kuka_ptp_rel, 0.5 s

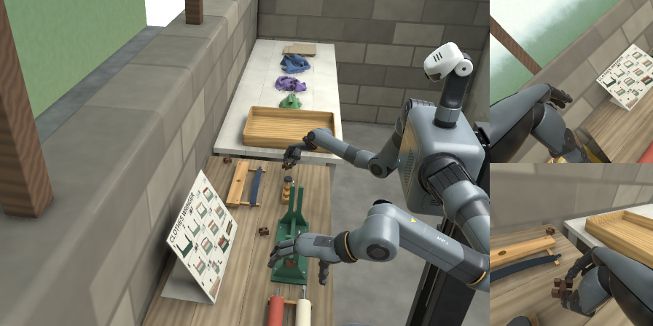R joints 7 15 38 77 27 -54 19, 512 -573 82, 34 37 -87, 64 -77 -8, 11, tips 16 27 123, 25 63 125, 6 45 64, -13 42 57. L joints -40 68 59 123 97 -61 -10, 433 498 473, 28 -6 -96, -93 24 -29, 96, tips 17 13 122, 29 -106 123, 6 -107 125, -18 -107 121. Torso joints 791. Base. Camera 455 1258 1225, 12 -84 -53, -99 -16 2

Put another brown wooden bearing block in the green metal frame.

R: PTP_REL {A1 -3.59, A2 0.50, A3 -3.20, A4 18.22, A5 9.44, A6 -18.97, A7 -7.07}
R: GRIP(0.0)
L: PTP_REL {A1 0.02, A2 0.13, A3 -0.14, A4 -0.03, A5 -0.07, A6 0.10, A7 0.08}
